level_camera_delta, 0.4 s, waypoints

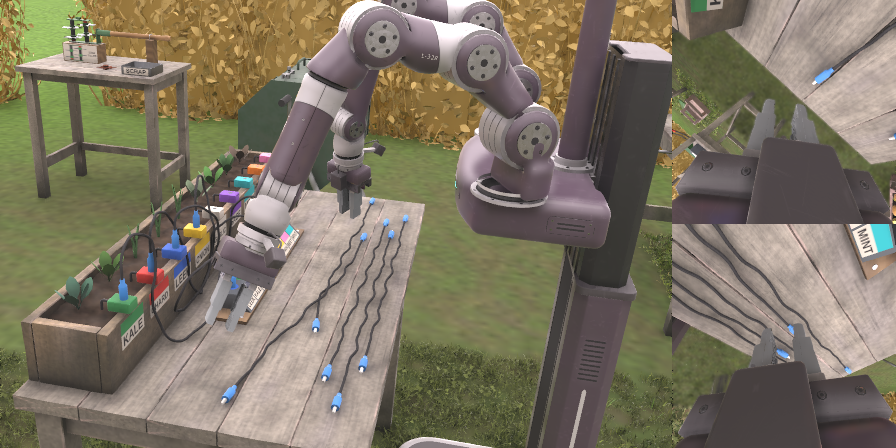R 64 604 1509, 8 98 20, -74 -7 67, 23. L -150 571 938, -36 87 -32, 89 43 15, 23. Base. Camera 716, 2 39 92, 100 -5 0

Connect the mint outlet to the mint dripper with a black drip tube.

R531530552532469476500 L513556501465527472500 B500500500
